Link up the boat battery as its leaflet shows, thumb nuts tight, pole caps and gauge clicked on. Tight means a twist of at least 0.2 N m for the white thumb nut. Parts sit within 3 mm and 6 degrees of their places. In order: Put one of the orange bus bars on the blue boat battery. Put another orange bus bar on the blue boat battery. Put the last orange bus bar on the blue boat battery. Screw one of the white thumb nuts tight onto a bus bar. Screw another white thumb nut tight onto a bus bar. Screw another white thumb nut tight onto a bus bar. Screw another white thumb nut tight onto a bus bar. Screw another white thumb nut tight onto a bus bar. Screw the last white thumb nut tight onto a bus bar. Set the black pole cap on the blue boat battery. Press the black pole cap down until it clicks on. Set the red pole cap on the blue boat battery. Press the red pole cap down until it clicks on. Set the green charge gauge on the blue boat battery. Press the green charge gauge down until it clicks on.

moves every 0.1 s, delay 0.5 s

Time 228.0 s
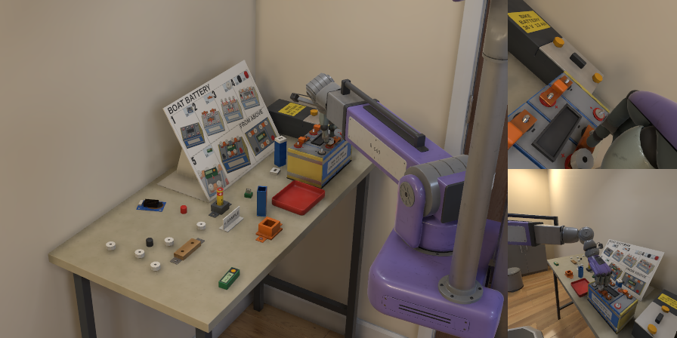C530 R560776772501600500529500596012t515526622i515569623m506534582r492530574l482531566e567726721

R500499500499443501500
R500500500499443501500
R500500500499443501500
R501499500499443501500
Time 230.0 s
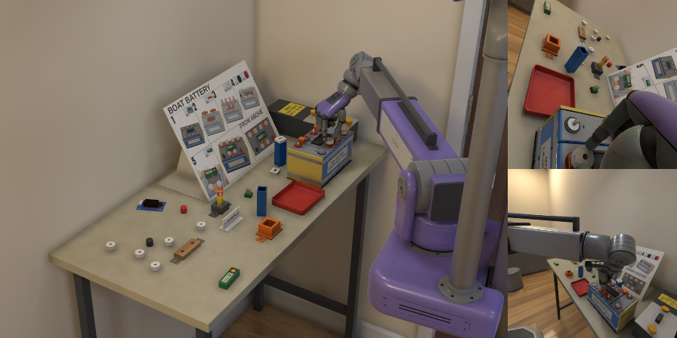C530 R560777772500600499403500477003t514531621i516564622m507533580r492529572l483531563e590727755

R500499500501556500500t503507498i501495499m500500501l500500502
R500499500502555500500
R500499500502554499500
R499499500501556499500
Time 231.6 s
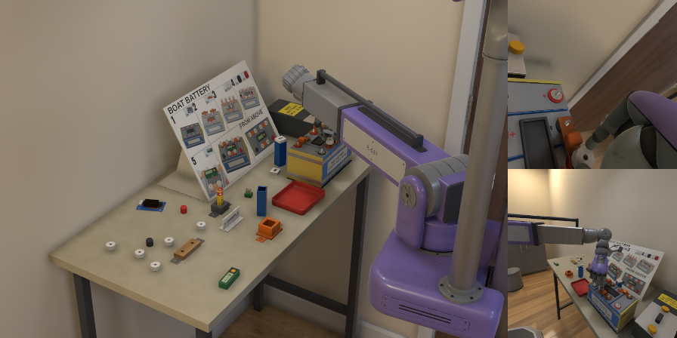C530 R560777772500600501600500494003t515532621i516565623m507533577r492529570l483531562e543727750

Rt501498500
hold
R501499500500495500500t500499500
R501498499500474500500
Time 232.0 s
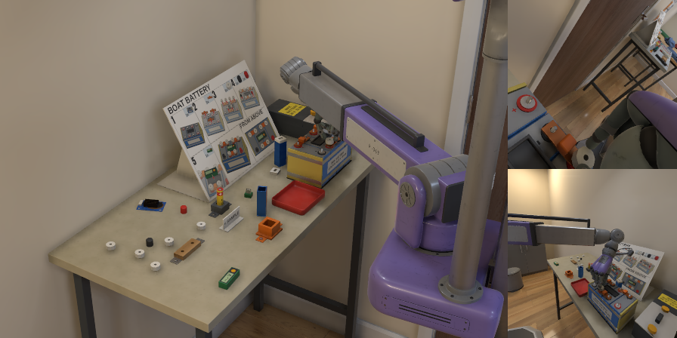C530 R560777772500600500595500469005t514530621i516566623m507533577r493529570l482530562e543726754

R500497499500453499500
R500497498501444499500
R500498498501443500500t500498500i500501500m500501503r499501503l500501502
R501499499501443500500t500497501m500502505r499502504l500500504
R501499500501442500500i499502500m500503505r499502506l500500505
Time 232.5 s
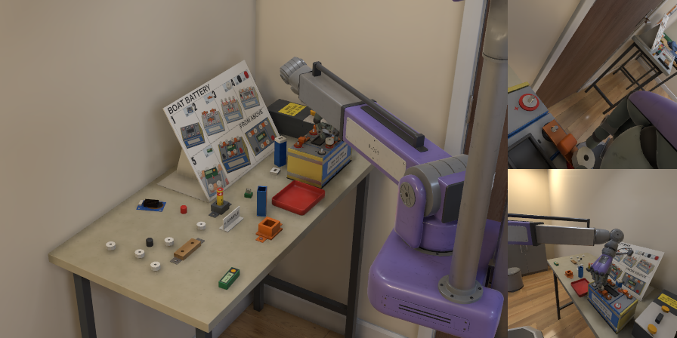C530 R560777772500600500599500486006t515529621i516567623m507533577r493529570l482530562e543726750

R501498500501443500500m500502506r500501503l500500505
R501498500502443501500r500501503l500501502
R501499499502443501500i500501500m500501504l500501502
R501499499501445501500l500501502
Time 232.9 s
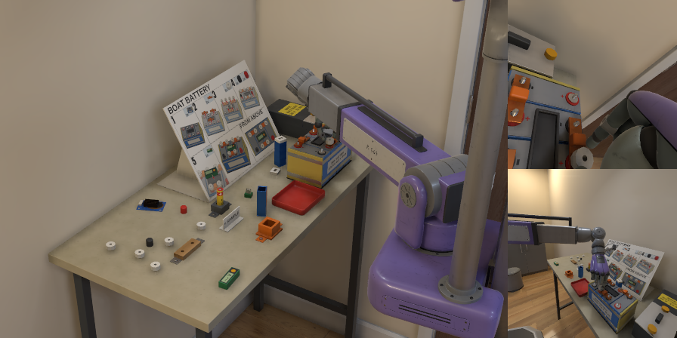C530 R560776772500600499577500564009t515527621i516567623m507534580r492530573l482531564e552726729

R501499500501445501500l500501503
R501498500501444501500r500500501l500501502
R501499500500444501500
R500499500499444501500
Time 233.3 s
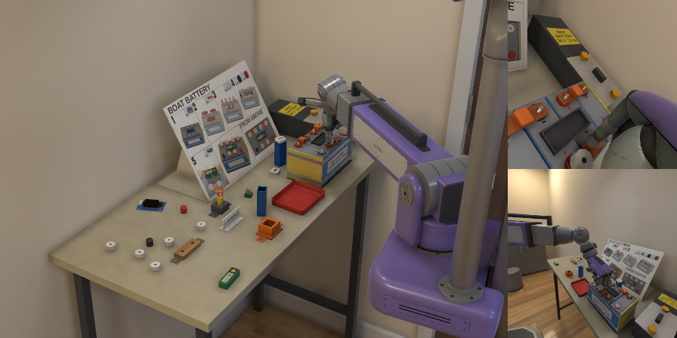C530 R560776772501600500501500600012t515526622i515569623m507536586r492532577l482531568e571726720

R500499501499442501500
R501499501499442501500
R501500500499442501500
R500500500499442501500t500502500i500496500
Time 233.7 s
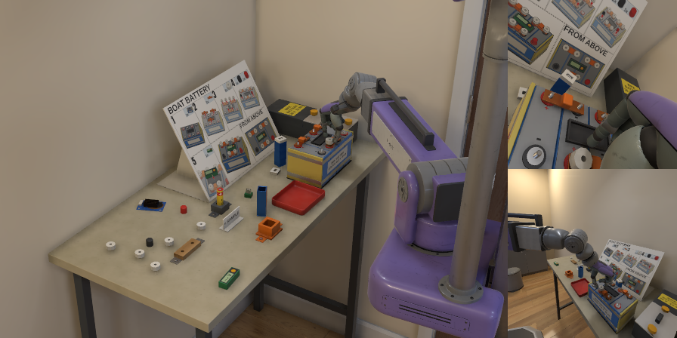C530 R560776772501600501428500569013t515526622i515569623m507536587r492532578l482532570e587726730

R499501500499443500500t501506500i501493499
R500501499499445499500
R500501499499461499500t500505500
R500500500499481500500t500503499m500500499r500499499
